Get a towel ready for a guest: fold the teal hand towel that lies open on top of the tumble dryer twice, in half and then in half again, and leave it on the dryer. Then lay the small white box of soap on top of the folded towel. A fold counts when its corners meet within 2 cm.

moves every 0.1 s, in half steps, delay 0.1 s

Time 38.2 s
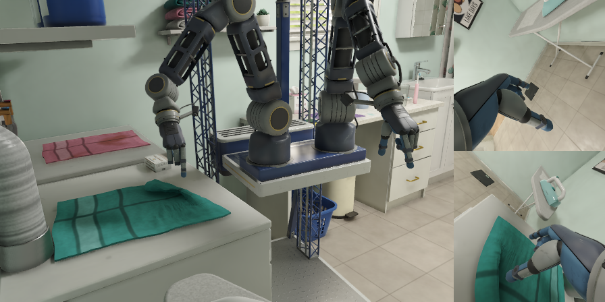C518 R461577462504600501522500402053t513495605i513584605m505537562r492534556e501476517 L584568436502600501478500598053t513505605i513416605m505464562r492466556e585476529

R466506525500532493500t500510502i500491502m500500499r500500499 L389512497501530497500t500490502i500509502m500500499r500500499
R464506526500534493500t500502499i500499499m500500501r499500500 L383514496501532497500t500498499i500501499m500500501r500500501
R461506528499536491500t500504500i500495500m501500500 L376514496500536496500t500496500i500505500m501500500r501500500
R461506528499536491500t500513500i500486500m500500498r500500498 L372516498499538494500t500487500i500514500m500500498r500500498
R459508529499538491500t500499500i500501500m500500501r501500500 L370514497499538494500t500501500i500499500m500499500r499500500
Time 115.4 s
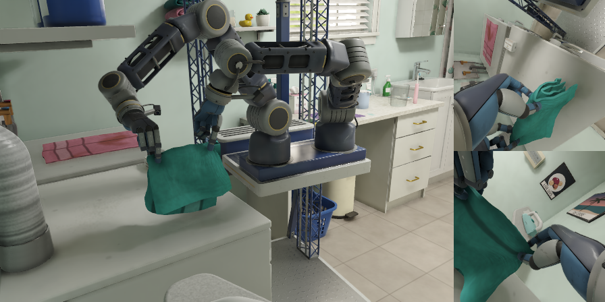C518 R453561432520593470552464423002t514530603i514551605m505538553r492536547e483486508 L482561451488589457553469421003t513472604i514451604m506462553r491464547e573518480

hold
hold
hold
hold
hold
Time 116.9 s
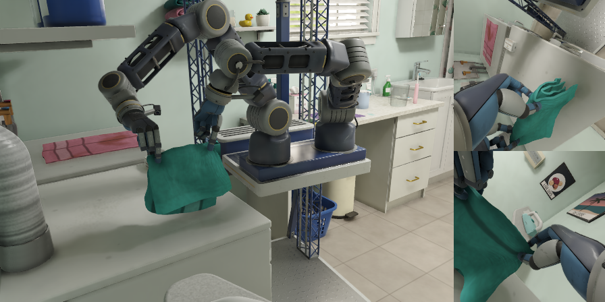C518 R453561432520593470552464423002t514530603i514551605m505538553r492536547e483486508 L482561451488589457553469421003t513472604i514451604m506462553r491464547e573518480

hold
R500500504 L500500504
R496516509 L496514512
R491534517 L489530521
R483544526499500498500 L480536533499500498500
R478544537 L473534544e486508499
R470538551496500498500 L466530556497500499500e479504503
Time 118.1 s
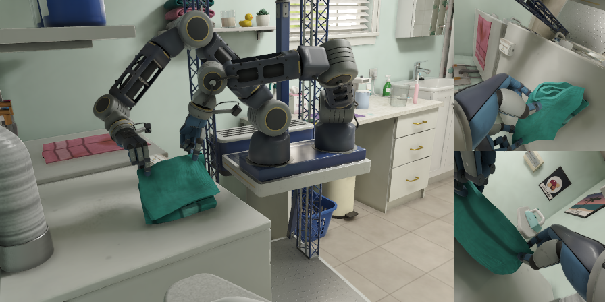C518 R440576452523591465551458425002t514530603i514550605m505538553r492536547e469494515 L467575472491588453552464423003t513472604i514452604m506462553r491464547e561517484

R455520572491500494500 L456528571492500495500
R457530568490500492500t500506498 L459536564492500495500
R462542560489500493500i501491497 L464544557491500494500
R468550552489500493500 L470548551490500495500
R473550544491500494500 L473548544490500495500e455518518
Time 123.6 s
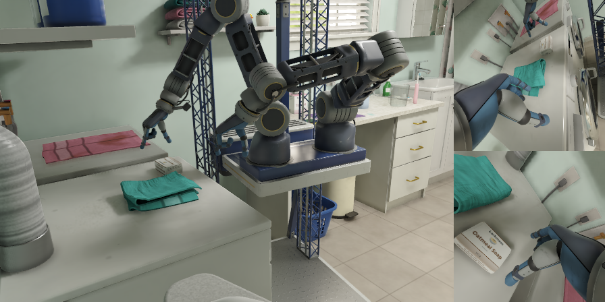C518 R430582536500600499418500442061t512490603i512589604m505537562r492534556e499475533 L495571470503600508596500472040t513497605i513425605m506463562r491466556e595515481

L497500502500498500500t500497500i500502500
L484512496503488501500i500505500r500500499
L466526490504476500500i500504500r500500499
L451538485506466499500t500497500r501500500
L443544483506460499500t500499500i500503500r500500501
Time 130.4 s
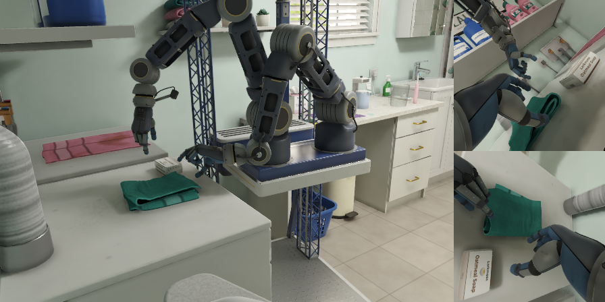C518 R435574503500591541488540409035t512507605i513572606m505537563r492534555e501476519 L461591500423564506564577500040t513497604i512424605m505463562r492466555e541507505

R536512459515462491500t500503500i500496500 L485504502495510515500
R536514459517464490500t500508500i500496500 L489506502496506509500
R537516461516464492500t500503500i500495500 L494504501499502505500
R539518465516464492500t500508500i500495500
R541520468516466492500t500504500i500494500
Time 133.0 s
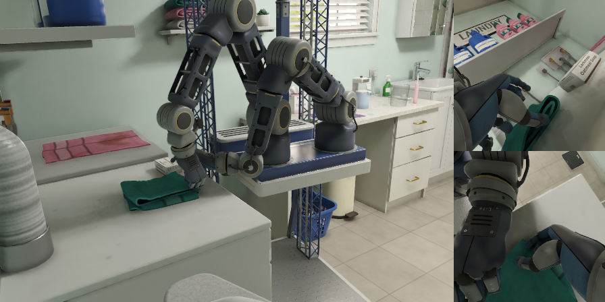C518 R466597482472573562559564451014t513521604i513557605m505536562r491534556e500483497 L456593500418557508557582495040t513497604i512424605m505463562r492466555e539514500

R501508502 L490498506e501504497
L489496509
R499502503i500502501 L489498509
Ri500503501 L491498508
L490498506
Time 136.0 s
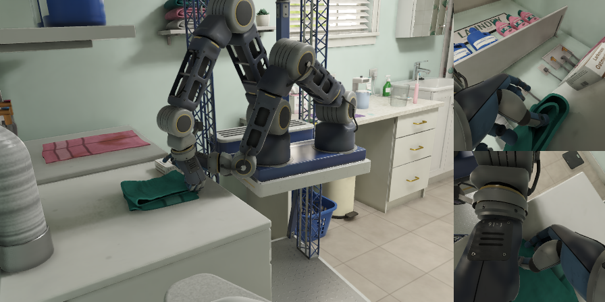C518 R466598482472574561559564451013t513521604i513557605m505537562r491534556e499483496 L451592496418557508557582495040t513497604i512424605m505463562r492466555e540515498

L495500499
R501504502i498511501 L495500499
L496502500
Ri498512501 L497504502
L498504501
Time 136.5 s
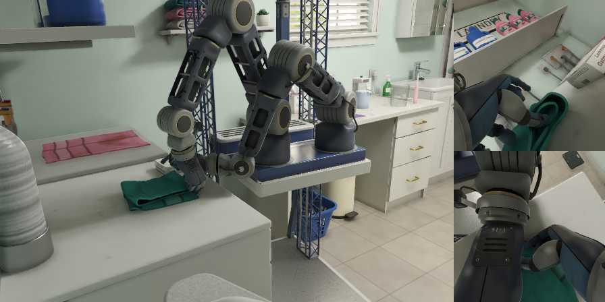C518 R466598482472574561559564451013t513521604i513556605m505537562r491534556e499483496 L450592495418557508557582495040t513497604i512424605m505463562r492466555e539516498

L501504502
Ri498513501 L501502502
Lt500501500
hold
Ri498514501 Lt500502500
L499500503
L499500505
Ri498515501 L496500509t499503500
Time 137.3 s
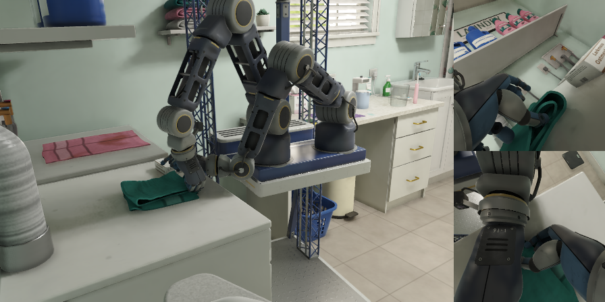C518 R466598482472574561559564451013t513521604i513556605m505537562r491534556e499483496 L450593495419557508557582495039t513496604i512424605m505463562r492466555e539517498

L495500515t500503500
L494500518
L494498520
L493500523
Ri498516501 L492500521t503502500
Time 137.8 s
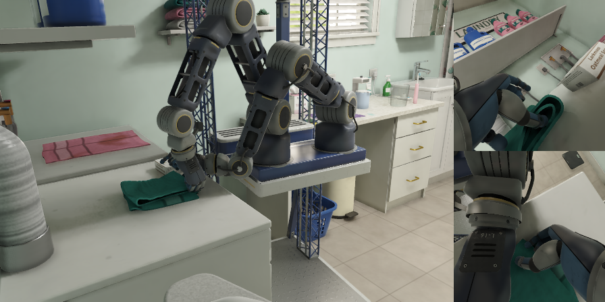C518 R466598482472574561559564451013t513521604i513557605m505537562r491534556e499483496 L448593499419558508557582494041t510497604i512424605m505463562r492466555e538516499

L494500518t504502500e501502497
L495498515t505502500e501504495
L497500511
Ri498516501 L498500508t506501500
hold
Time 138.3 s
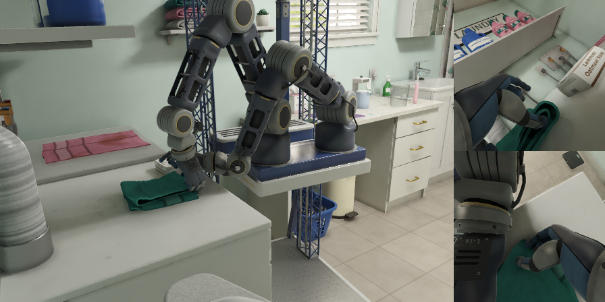C518 R466598482472574562559564451014t513521604i513557606m505537562r491534556e499483496 L447593502419558508557582494041t510498604i512424605m505463562r492466555e538516499

Lt507501501
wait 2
R501502502 L499498503t508500500
R501500502 L497494499
R501496502 L498494497t508500500
R503490501 L500494493
R503488498 L504494491t504499500
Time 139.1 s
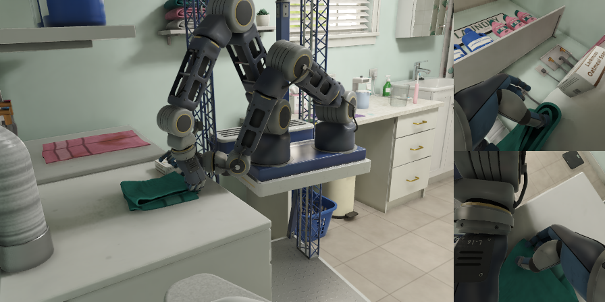C518 R466597482472574562559564451015t513521604i512560606m505537562r491534556e500483497 L447592501419558508557582494042t515499605i512424605m505463562r492466555e538516499

R506488494i499510499 L504496488t502498500
R508492490i499506499 L506496487
R510498489i499502499 L508498486t499498500
R510500489i500498500 L508498486t496499500
R510502489500500500500i500495500 L507498489t495500500
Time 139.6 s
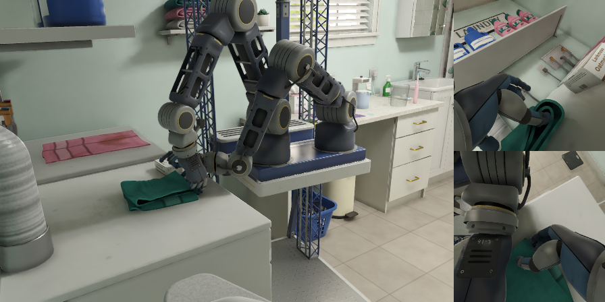C518 R468596480472573562559564451020t513521604i511569606m505537562r491534556e501482496 L449592497418557508557582495040t517497605i512424605m505463562r492466555e540516497

R508508493i501494500 L503498493
R505512497i501494500
R503508501i501495500
Ri500496500 L501500502
R499500503i500497500
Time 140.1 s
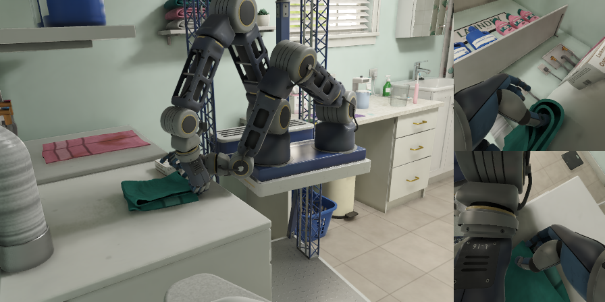C518 R469598478471573562559564451015t513521604i513559605m505536562r491534556e501483495 L449592495418557508557582495040t513497605i512424605m505463562r492466555e540516497

hold
hold
R501496502
R503492501
R502494496
R500498493i500501500
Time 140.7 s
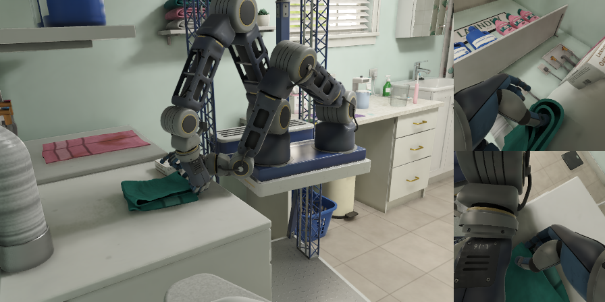C518 R469597477471573562559564451013t513521604i513557605m505536562r491534556e501483495 L449592495418557508557582495040t513497605i512424605m505463562r492466555e540516497

R499500491
R499500491
R497502495
R496502500
R496502505
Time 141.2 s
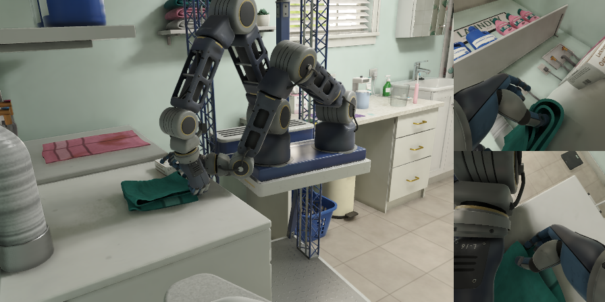C518 R469598475472573562559564451014t513521604i513558605m505536562r491534556e500484493 L449592495418557508557582495040t513497605i512424605m505463562r492466555e540516497

R495500508
R495500510
R494498513
R496498512
R496498509
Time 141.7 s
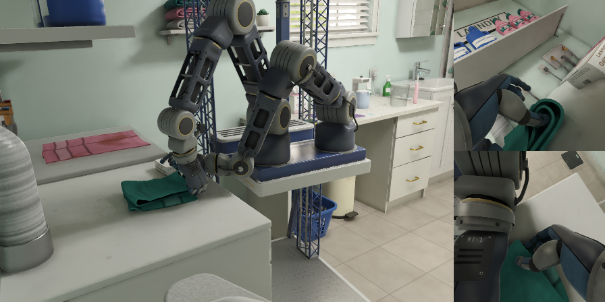C518 R467598477472573562559564451014t513521604i513558606m505536562r491534556e499484494 L449592495418557508557582495040t513497605i512424605m505463562r492466555e540516497

hold
R500498504
hold
hold
R501494502
R500492504
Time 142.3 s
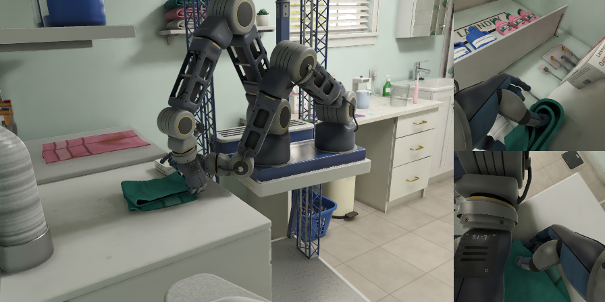C518 R467598478472573562559564451014t513521604i513558606m505536562r491534556e500484494 L449592495418557508557582495040t513497605i512424605m505463562r492466555e540516497

R498494508
R495498510
R493498511
R496498512
R496502509
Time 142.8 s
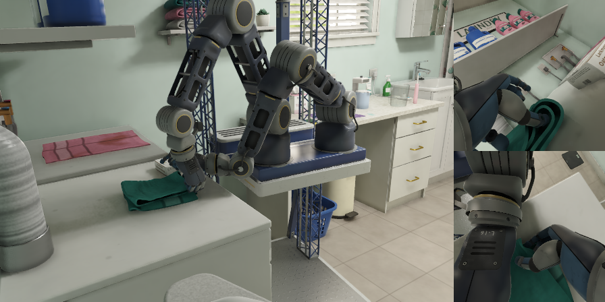C518 R466597480472573562559564451014t513521604i513558606m505536562r491534556e499484495 L449592495418557508557582495040t513497605i512424605m505463562r492466555e540516497

R499504505
R499506503
R501506502
hold
hold
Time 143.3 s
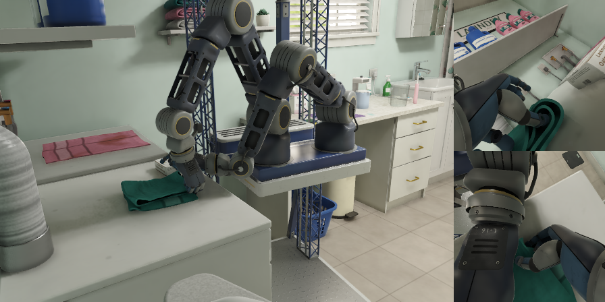C518 R465599480472573562559564451013t513521604i513556605m505536562r491534556e498484495 L449592495418557508557582495040t513497605i512424605m505463562r492466555e540516497

hold
R500500504 L499500503
L499502503
R499502503i500503500 L500504504
Ri499503500 L500504504
L497502507
Ri499505501 L496500509
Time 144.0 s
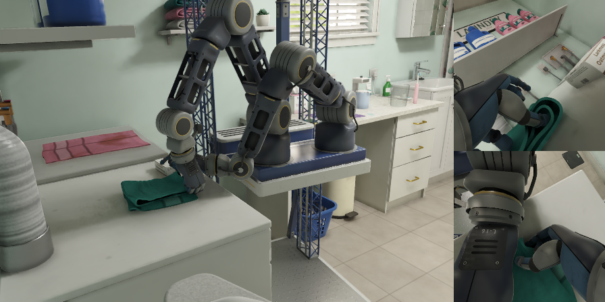C518 R465599480472573562559564451013t513521604i513556605m505536562r491534556e498484494 L449593496418557508557582495040t512496605i512424605m505463562r492466555e540517496

Ri499505501 L495500515
L494500518
Ri499506501 L494500520
L493500519t501502500
L493498516
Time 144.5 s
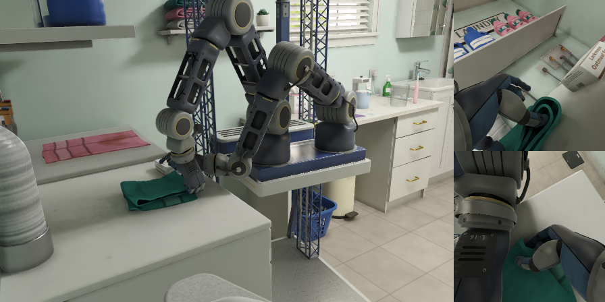C518 R465599480472573562559564451013t513521604i513556605m505536562r491534556e498484494 L447593499418557508557582495039t511496605i512424605m505463562r492466555e538517498

Ri499507501 L496498512
Lt503502499
hold
Ri499508501 Lt504502500
hold
L500500504
Ri498509502 L498500508
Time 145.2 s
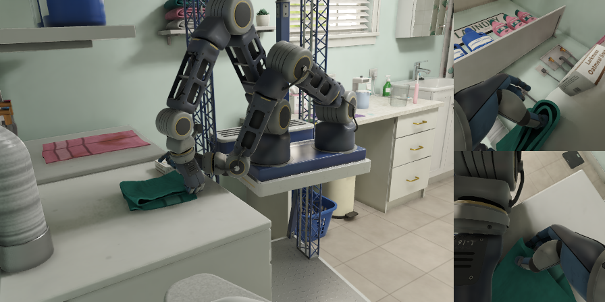C518 R465599480472573562559564451013t513521604i513556605m505536562r491534556e498484494 L447593501418557508557582494041t512497604i512424605m505463562r492466555e538517498

L496500512
L495500515t504501500
Ri498510501 L493500519e499504498
L491498520e503506493
Ri498511501 L491500517e502510492
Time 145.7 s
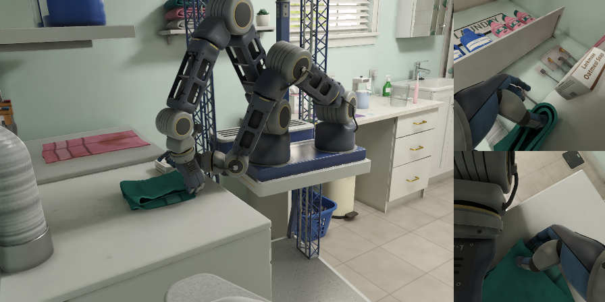C518 R465599480472573562559564451013t513520604i513556606m505536562r491534556e498484495 L445593504419558508557582494041t512497604i512424605m505463562r492466555e538517498

L495500515t505500500e500506496
Ri498512500 L496498512
hold
Ri499512500
Ri499512501
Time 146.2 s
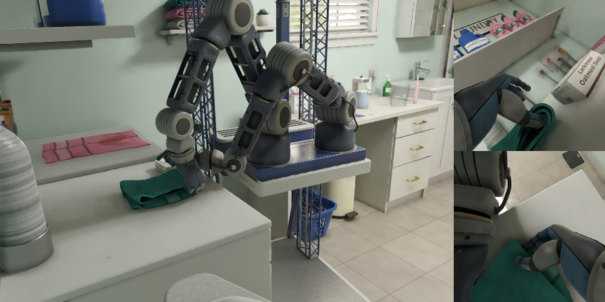C518 R465599480471573562559564451014t513521604i513557605m505537562r491534556e498484495 L444593506419558508557582494041t513497604i512424605m505463562r492466555e538518498

hold
Rt500503500i500502501 Lt504499500
Rt500508498i500496499m500500498r500500498 L498500508
Rt501510498i501492499m500500497 L497500514
Rt500507499i500495499r500500497 L496498516
Rt500501500i500499500m500500497 L498498513e503504493
Rr500500498 L500496507e508504490
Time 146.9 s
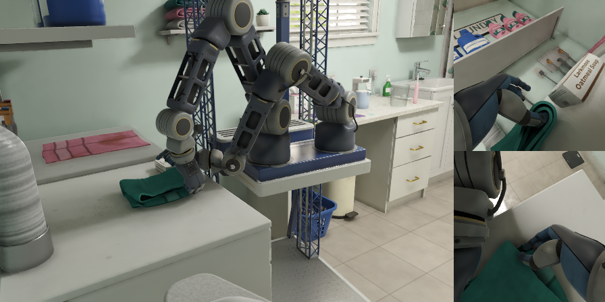C518 R465599480472573562559564451002t513530603i514550604m505537559r491534553e498484494 L444593508419557508557582494039t515496604i512424605m505463562r492466555e537518498

Ri500502501m500500498r500500498 L504496502t500500501
Rt499498501r500501499 L509494504
Ri499502501m500500501 L515496505t499500500
Rm500500502r500500501 L519498507
Rr500500502 L524498509t499500499
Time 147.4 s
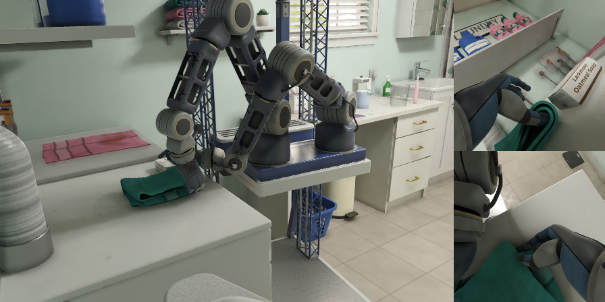C518 R465599480472573562559564451006t513527604i513553605m506536558r491535551e498484494 L446593509418557508557582495039t515495605i512424605m505463562r492466555e539517497

Rm500500502 L527498510t498501500
Rr500500502 L525498511t498502500
L520498509
Rm500500501 L514498508
hold
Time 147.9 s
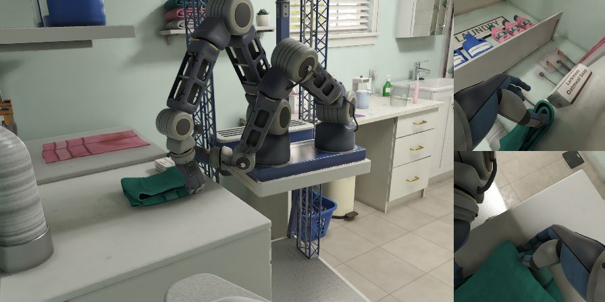C518 R465599480472573562559564451006t512527604i513553605m506536560r491534554e498485494 L452592511418557508557582495040t513497604i512424605m505463562r492466555e541515497

hold
hold
R503484501
R503470498m500500501 L503498501
R498462492 L512494497
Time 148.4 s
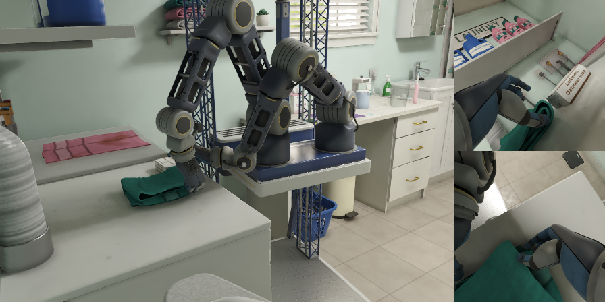C518 R466596480471573562559564451006t512527604i513553605m506536561r491534554e500483496 L452592511418557508557582495040t513497604i512424605m505463562r492466555e542515497

R490462487499500503500t500494500i500504500m500500502r500499502 L522490494
R480466479498500504500 L529488490500502500500
R472472470499500505500 L534488487499504498500
R466478467499500505500 L534488479499506498500
R461482467499498505500 L533490473499510498500
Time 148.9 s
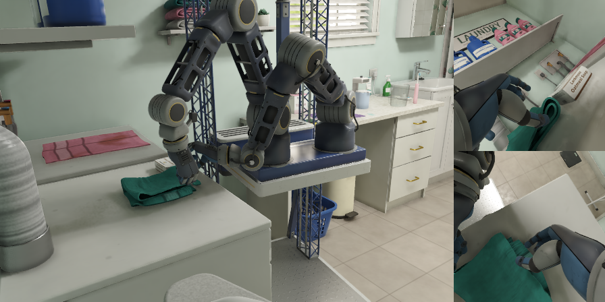C518 R460588473469573561557566450013t512521604i513557605m506536563r492533556e501483496 L460590507419558510557582493040t513497604i512424605m505463562r492466555e548511495

R457488468498498504500 L531494467499514498500
R457494468498500504500 L531494463501516497500
R456500470 L530496461501518497500
R456504473499500503500 L529498459498520497500e519502489
R459508475 L524500458498524497500e512508488
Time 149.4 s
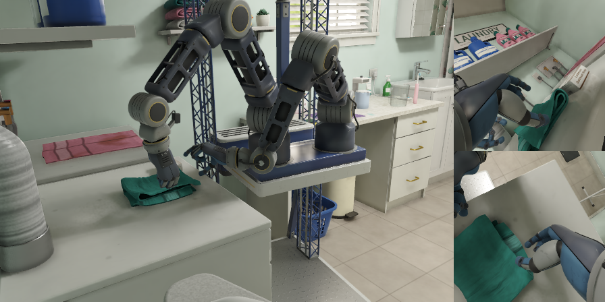C518 R448588464467573560555567450013t512521604i513557605m506536563r492533556e495488490 L468589497423560522558580484040t513497604i512424605m505463562r492466555e555511491

R462510479 L518498456498526497500
R466510483 L511500456498526497500
R471508487 L503502458499526494500
R478506490 L496504463499526494500
R484504493 L492504463498524497500
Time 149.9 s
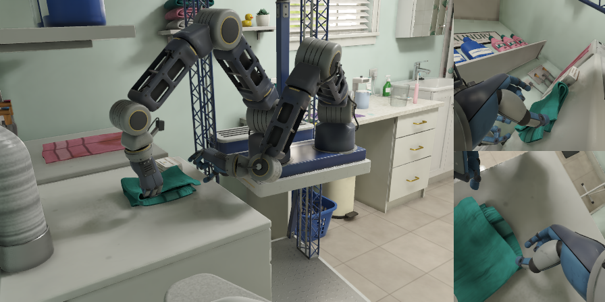C518 R439590459466573560555567450013t512521604i513557605m506536563r492533556e489494486 L471590486433564538556577469041t513497604i512424605m505463562r492466555e555517488

R493502497 L489504467496522498500
L489504470496520498500
L488504477498518497500
L490502480499516498500
L493500485499512498500
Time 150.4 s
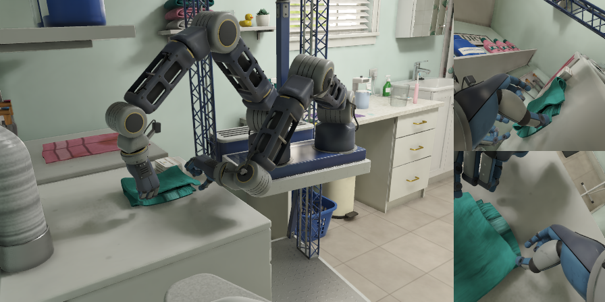C518 R438591458466573560555567450013t512521604i513557605m506536563r492533556e489495485 L468591478443566549551575457041t513497604i512424605m505463562r492466555e549527485

L494500490499508498500
hold
L500500500498502501500
L501498502
hold
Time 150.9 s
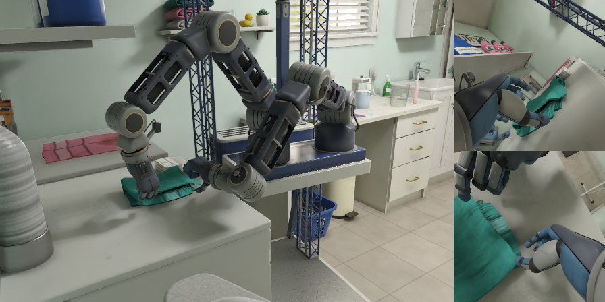C518 R438591458466573560555567450013t512521604i513557605m506536563r492533556e489495485 L467592476446567550549574454041t513497604i512424605m505463562r492466555e548530484

hold
hold
R498502504503504505500t500502500i500498500m500500499r500500499 L495498508
R496506505507506512500t501507499i501493499m500500498r500500498 L487498513
R494508506511508514500t500502500i500498500m499500500r500501500 L480500517
R494508509511510514500t501505499i501495499m500500499r500501499 L478502518
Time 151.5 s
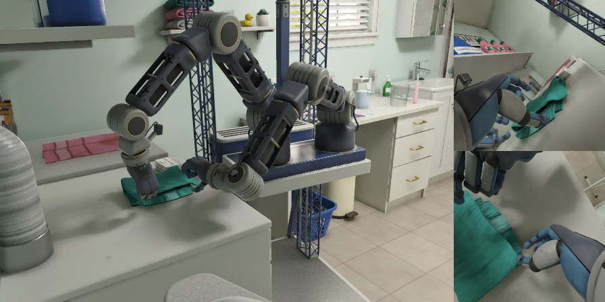C518 R437592459464567565548573451007t513525604i513553605m505536561r492534555e490496482 L465592478445567550549574454041t513497604i512424605m505463562r492466555e546530485

R492508510510510513500t500498501i499502501m500500501r500500501 L477502521
R491506512508508509500 L479502520
R490502515 L484504517
R488498519501500502500i500501500 L488504512
R487498522 L495504508
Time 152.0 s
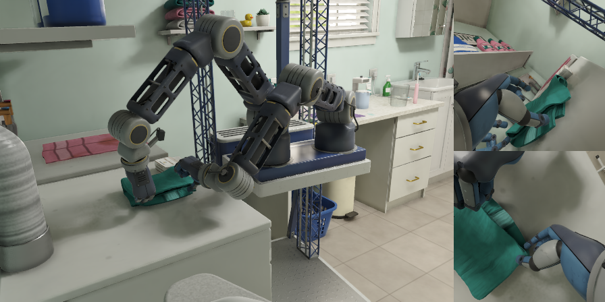C518 R435594462463561570540579453010t513523605i513555606m506536562r492534555e490497480 L460593482445567550549574454041t513497604i512424605m505463562r492466555e543531486

R487498522 L499506503
R491498520 L501508502
R495498515 L499506503
R498498508
hold
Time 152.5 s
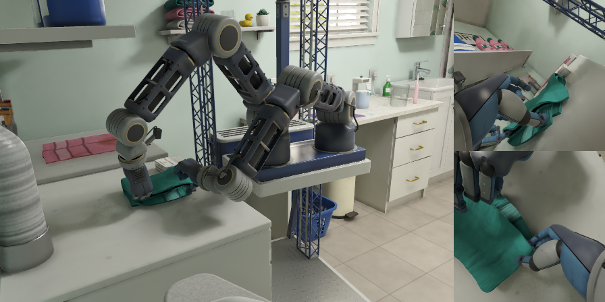C518 R432594466463561570540579453010t513523605i513555606m505536562r492534556e489497482 L459595482445567550549574454039t513496604i512424605m505463562r492466555e543532486

L501500502
hold
Rt500505500i500495500 Lt500502500
Rt500505499i500495499m500500499r500500499
R499498503t500504500i500496500m500501500r500501500 Lt499503500
Rt500504499i501496499r500500499
Rt500503500i501496500m500500501r500500501 Lt499504500
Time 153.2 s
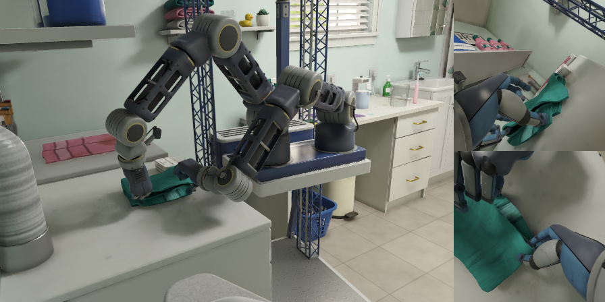C518 R432594466463561570540579453003t513528604i513550605m506537562r492534555e489497482 L459595482446567550549574454039t513495605i512424605m505463562r492466555e543532486

Rt500504500i501495500
R502500503
Rt500503500i500496500
Rt499504500i500495499 Lt499505499
Rt500505500
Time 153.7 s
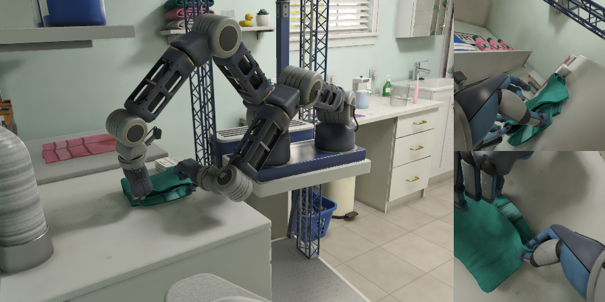C518 R432594466463561570540579453000t513531605i514545606m506537563r492534556e489497482 L459595482446567550549574454039t513496605i512424605m505463562r492466555e543532486

Rt500506500i501494499
Rt500507500 Lt500505500
Rt500509499
Rt500509497i501493498m500500499r500500499
Rt501512496i502489496m500500497r500500497
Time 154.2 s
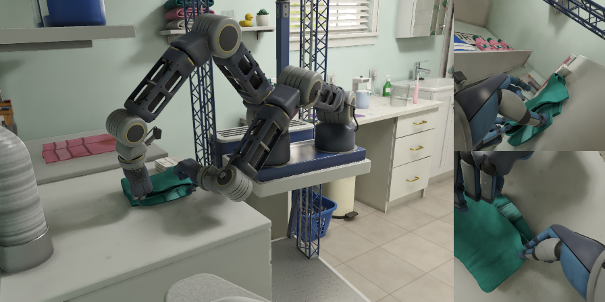C518 R432594466463561570540579453000t512534606i514546606m506537563r492534556e489497482 L459595482445567550549574454040t513496605i512424605m505463562r492466555e543532486

Ri502488496
Rm500500497 Lt499506499
Rm500500497r500500498
Rr500500498
R501498502m500500497r500500498
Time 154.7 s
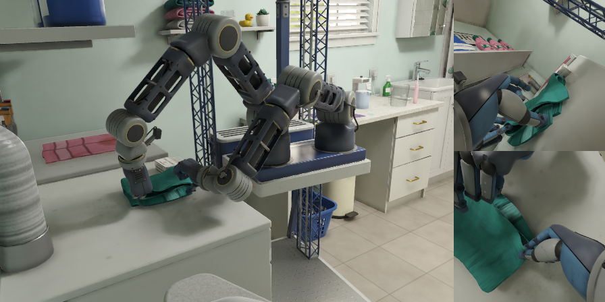C518 R432594466463561570540579453000t513533606i514546606m506537558r492534552e489497482 L459595482445567550549574454040t513497605i512424605m505463562r492466555e543532486

R500498500r500501498 Lt500506499
R499498498
R498498497
R495498496
R492498495 Lt500505499
